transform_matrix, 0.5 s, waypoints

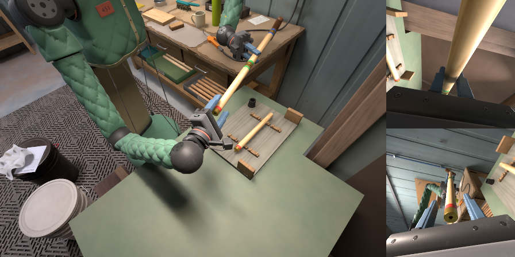R 733 -175 298, 0 100 -2, 43 -1 -90, 58. L 737 133 293, 87 -50 0, 0 0 100, 26. Camera 909 -563 752, -37 48 -80, 85 51 -9
right matrix: 0.902 0.431 -0.003 0.733 0.011 -0.015 1.000 -0.175 0.431 -0.902 -0.018 0.298; gripper: 0.058
left matrix: 0.496 0.003 0.868 0.737 0.868 0.005 -0.496 0.133 -0.006 1.000 -0.001 0.293; gripper: 0.026

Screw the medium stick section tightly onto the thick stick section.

right matrix: 0.902 0.431 0.012 0.729 -0.005 -0.017 1.000 -0.177 0.431 -0.902 -0.013 0.298; gripper: 0.003
left matrix: 0.496 0.002 0.868 0.737 0.868 0.002 -0.496 0.133 -0.003 1.000 -0.001 0.294; gripper: 0.000
